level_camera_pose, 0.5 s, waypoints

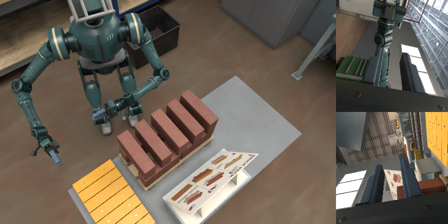R -500 1287 448, 63 -1 -78, 1 100 0, 26. L -349 1273 703, -83 -1 -55, 1 -100 0, 26. Base. Camera 1536, 3 86 50, 100 -4 0
R375822362563499422501600500026 L413818426417499445501400500026 B500500500

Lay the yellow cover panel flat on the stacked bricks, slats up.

R375853362 L413850426
